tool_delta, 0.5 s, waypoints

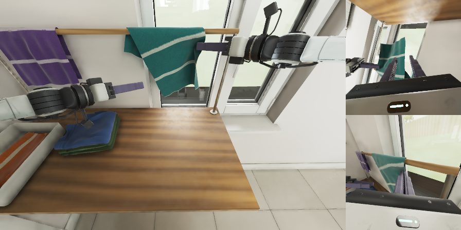R 103 133 522, -70 15 70, 71 23 66, 2. L -142 255 449, 65 24 72, -74 42 52, 44. Base. Head 0 42. Camera 468, 0 67 74, 100 0 0

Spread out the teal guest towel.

R502517484500500500498 L492502511504497504500 B500500500 E499500
